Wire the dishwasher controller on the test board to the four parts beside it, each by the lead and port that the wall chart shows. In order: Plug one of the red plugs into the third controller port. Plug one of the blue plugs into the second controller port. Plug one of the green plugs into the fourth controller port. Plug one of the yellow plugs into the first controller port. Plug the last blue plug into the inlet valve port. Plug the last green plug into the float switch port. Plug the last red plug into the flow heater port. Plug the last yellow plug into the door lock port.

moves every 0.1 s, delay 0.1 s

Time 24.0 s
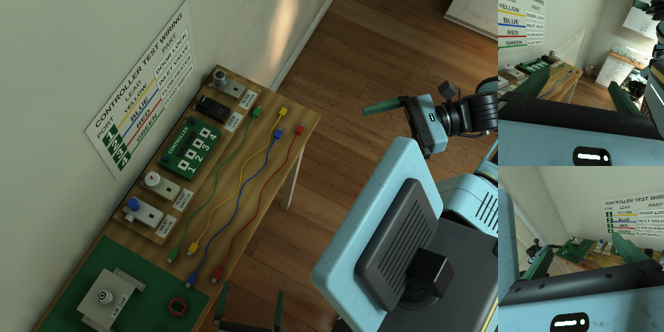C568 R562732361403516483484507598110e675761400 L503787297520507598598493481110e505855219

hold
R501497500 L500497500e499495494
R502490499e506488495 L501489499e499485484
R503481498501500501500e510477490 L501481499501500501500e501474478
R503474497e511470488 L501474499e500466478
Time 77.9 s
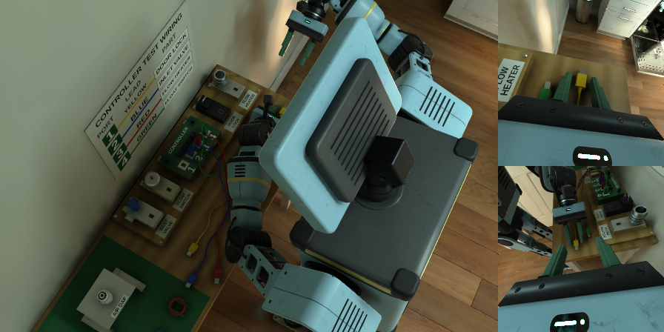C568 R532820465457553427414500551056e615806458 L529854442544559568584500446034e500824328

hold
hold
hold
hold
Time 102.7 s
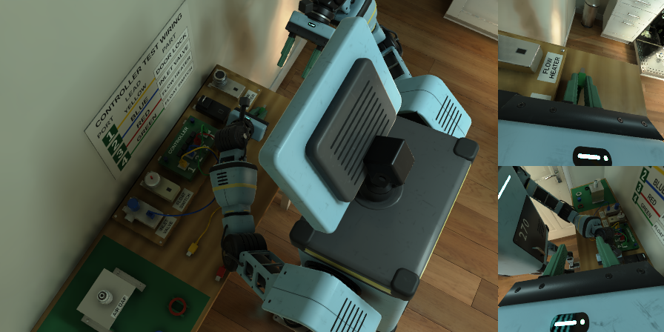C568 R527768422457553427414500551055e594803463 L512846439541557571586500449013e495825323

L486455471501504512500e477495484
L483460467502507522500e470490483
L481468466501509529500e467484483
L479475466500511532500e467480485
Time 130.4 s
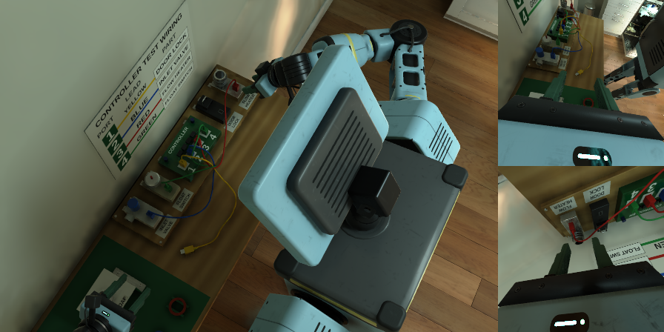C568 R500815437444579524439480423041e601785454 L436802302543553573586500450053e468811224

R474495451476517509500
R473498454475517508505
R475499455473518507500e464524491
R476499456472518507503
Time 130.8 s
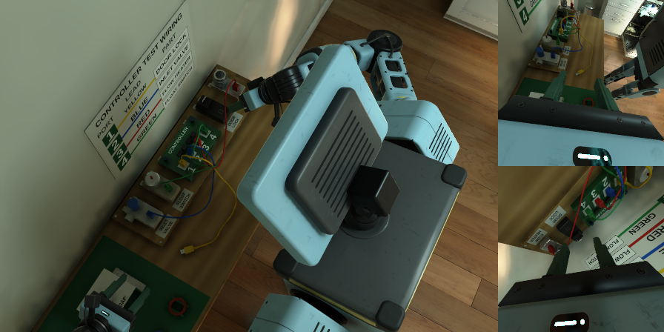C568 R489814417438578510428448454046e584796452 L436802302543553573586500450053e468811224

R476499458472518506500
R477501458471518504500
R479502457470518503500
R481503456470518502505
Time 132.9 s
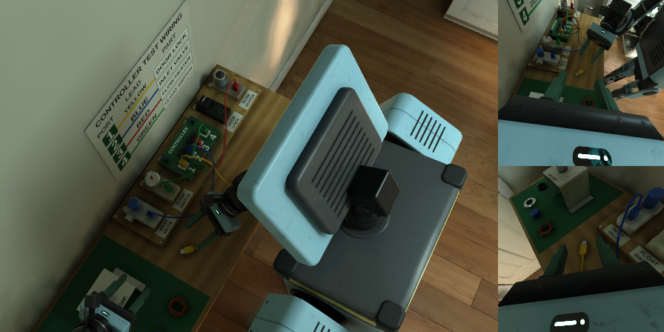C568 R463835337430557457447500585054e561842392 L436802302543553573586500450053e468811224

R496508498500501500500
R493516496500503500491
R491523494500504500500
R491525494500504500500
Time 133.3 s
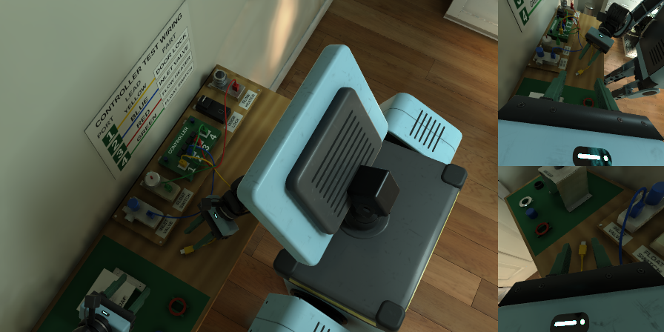C568 R459842335429558460451500587039e562843389 L436802302543553573586500450053e468811224

R494526495
R496524497
R498519499
R500513500
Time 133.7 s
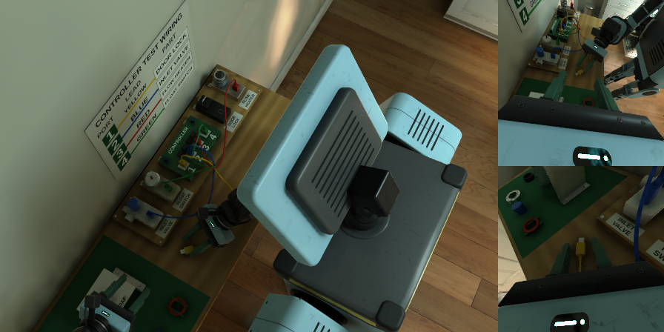C568 R458851334428558461452500588039e564844387 L436802302543553573586500450053e468811224

R500507500
hold
R500500500
R500500500500500500461
hold
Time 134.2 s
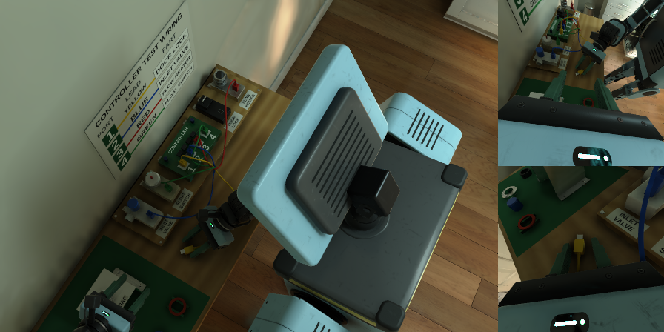C568 R458853334428557461452500588039e565844387 L436802302543553573586500450053e468811224

hold
hold
hold
hold
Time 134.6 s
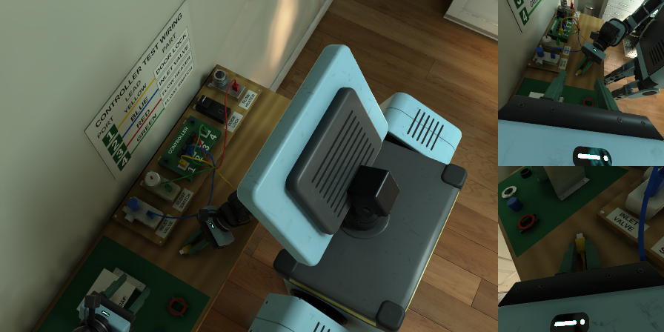C568 R458853334428557461452500588017e565844387 L436802302543553573586500450053e468811224

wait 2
R506488498498502498500
R513474496495504496500
R518464501489508492500
R521460510484512487500e502502483
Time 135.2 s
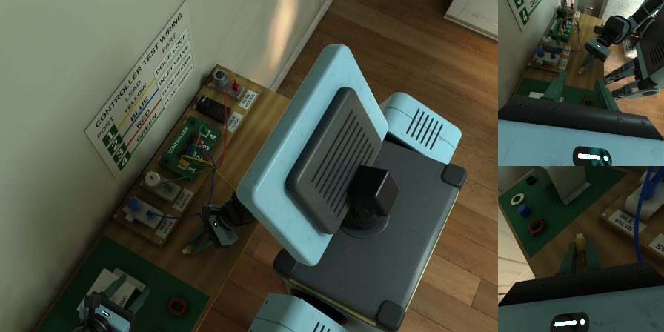C568 R464841334430559460461515591017e566844384 L436802302543553573586500450053e468811224

R522461517480515483500
R521465521478517480500
R519470526478519479500e489498491
R517474529478520478500e485495509
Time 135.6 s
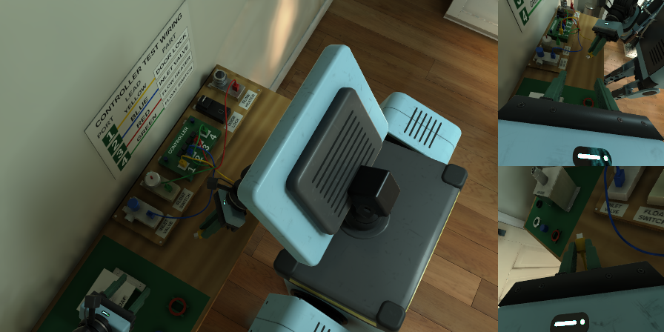C568 R473827344437565457494550586017e564845378 L436803302543553573586500450053e468811224

R515479532478521477500e483492528
R513482533478522477500e484489539
R512486535479523476500e488487544
R511488536480523476500e492485547
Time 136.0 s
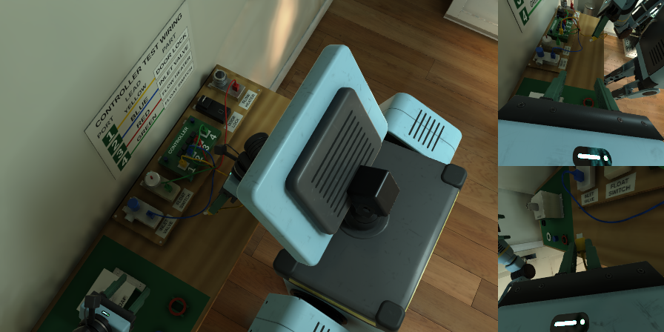C568 R478821356444570455534568565017e559841392 L436802302543553573586500450053e468811224

R510490536481523476500e496482549
R509492536481524476500e501480550
R509492537482525476500e504477551
R509492538483525476500e508474551
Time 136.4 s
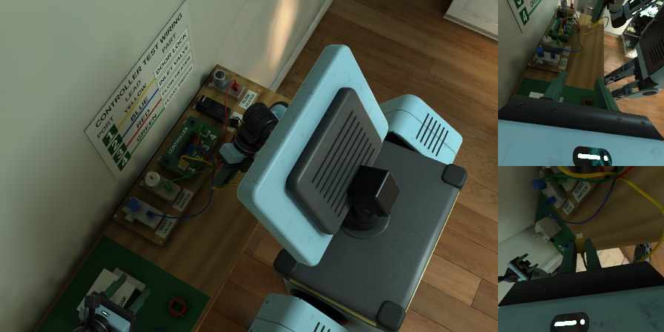C568 R483816374455576453578559521017e559832413 L436803302543553573586500450053e468811224

R507493539484525476500e510471547
R504493541485525477500e512469544
R501496543487525477500e511471536
R499498546488525477500e509472531
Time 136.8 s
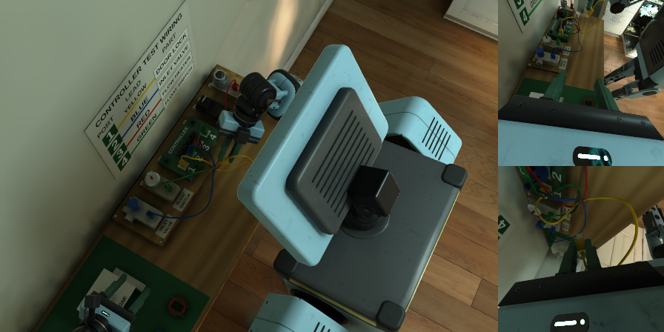C568 R485814389463579451593533483017e563820432 L436802302543553573586500450053e468811224

R495499549489524478500e504476522
R491501553491521480500e502476520
R488501558494516486500e501474519
R487504561497510492500
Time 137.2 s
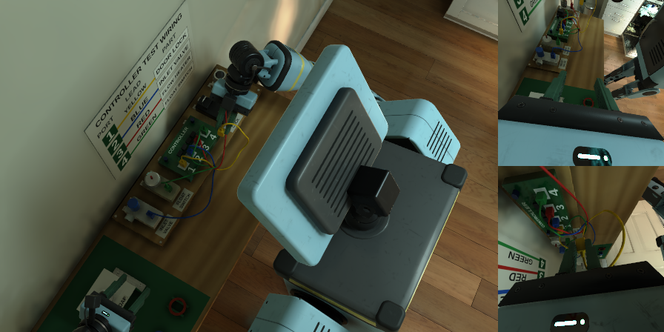C568 R481814412471582450588503453017e564809441 L436802302543553573586500450053e468811224

R487511562
R489521558
R495535544
R501545527
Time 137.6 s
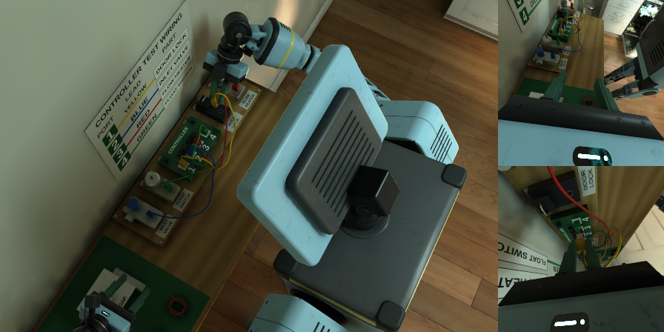C568 R477823435471582450586499450017e563804444 L436802302543553573586500450053e468811224

R509539510
R513524498
R510510495
R504504497
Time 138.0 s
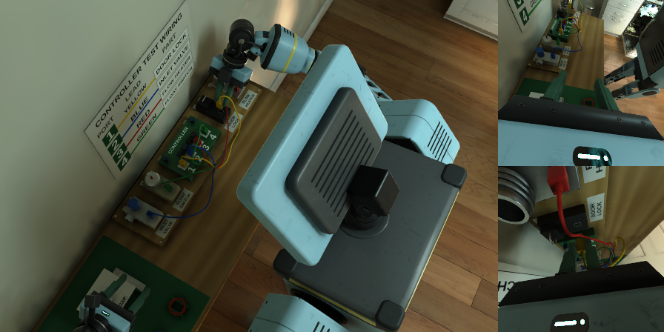C568 R481834437471582451586500450017e569808443 L436802302543553573586500450053e468811224

hold
hold
hold
hold
R500502501
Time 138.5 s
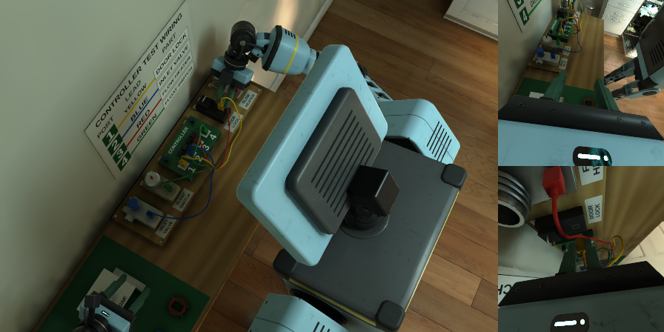C568 R481835437471582451586500450017e569808443 L436802302543553573586500450053e468811224

R499504503
R498506504
R498506503
R499506502
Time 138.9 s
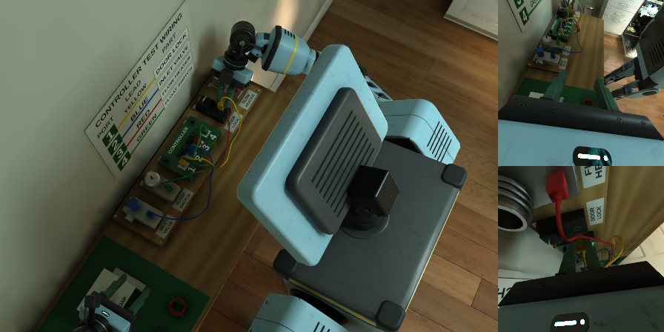C568 R480837438471582450587500450017e568809443 L436802302543553573586500450053e468811224

R500506501500501500500
R500507500
R501507500
R500506500
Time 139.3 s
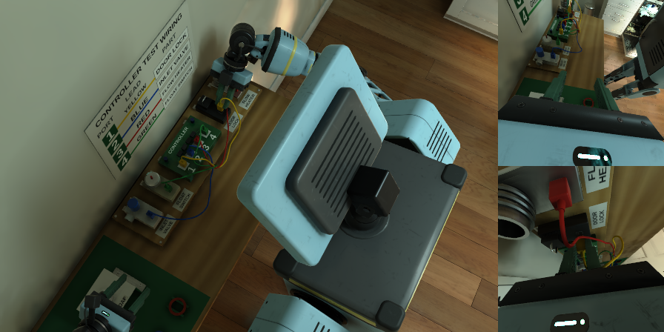C568 R480840438471582450586500449017e569810442 L436802302543553573586500450053e468811224

R500505500
hold
hold
R500503500
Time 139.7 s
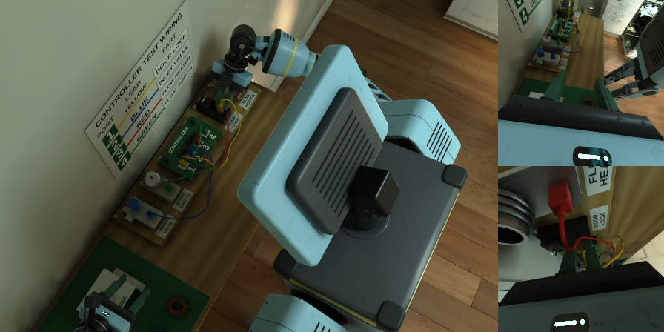C568 R480840438470582450586500449017e569810442 L436802302543553573586500450053e468811224

hold
R501504500
R501507500
R501511500
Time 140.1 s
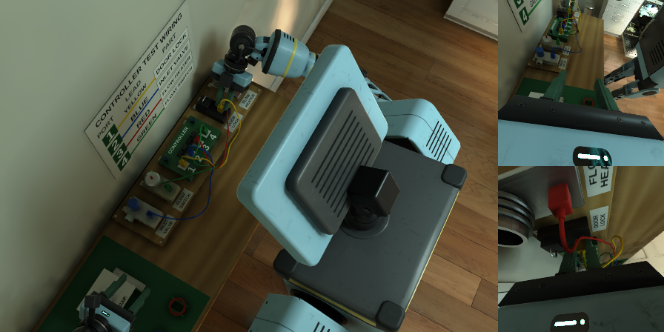C568 R480841438470581450586501449017e569810442 L436802302543553573586500450053e468811224

R501514500
R501515500
hold
R501511500
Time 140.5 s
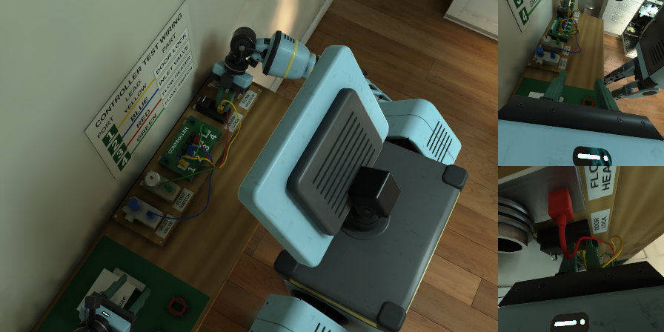C568 R480842438470581450586501449017e569811441 L436803301543553573586500450053e469811224

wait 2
R501507501
R501502501
R501500501
R501499501
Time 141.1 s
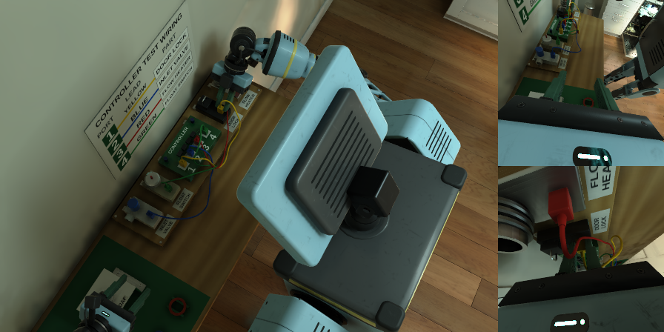C568 R480842438471582450586500449017e569811442 L436803302543553573586500450053e468811224

hold
hold
hold
hold
R501500501500500500510
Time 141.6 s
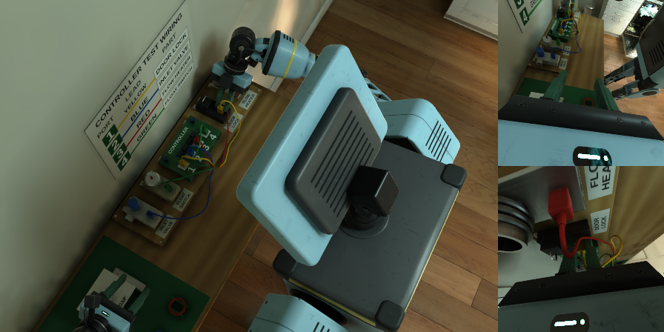C568 R480842438471582451586500449017e569810442 L436802302543553573586500450053e468811224

R501500501500500500517
hold
hold
hold
R501498501
